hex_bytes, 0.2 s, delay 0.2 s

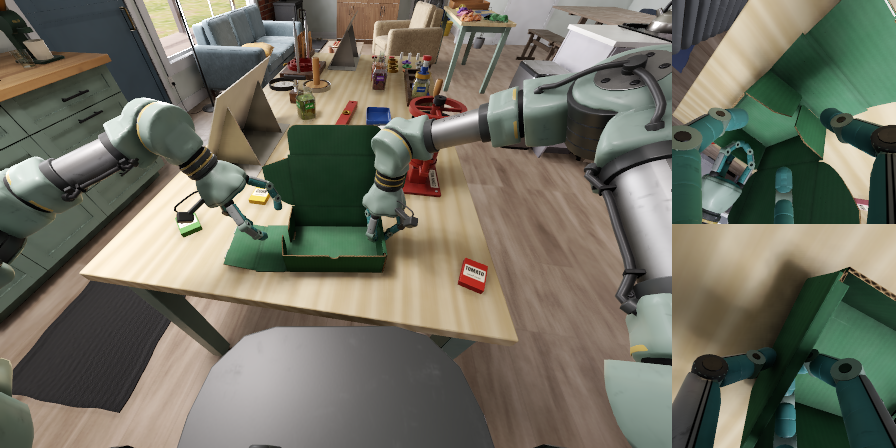R 103 473 399, -4 99 -10, -100 -4 8, 6, tips 0 -16 145, 7 5 142, -6 6 142. L -163 390 373, 48 88 -1, -84 47 28, 76, tips 0 46 147, 39 -23 147, -39 -23 147. Base. Head 0 47. Camera 1296, 0 73 68, 100 0 0

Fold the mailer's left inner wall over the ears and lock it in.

800800800800800800FEE8008008008008008008008008007D2A0D7D36F2820715773800800800800800800800800800800800800800800
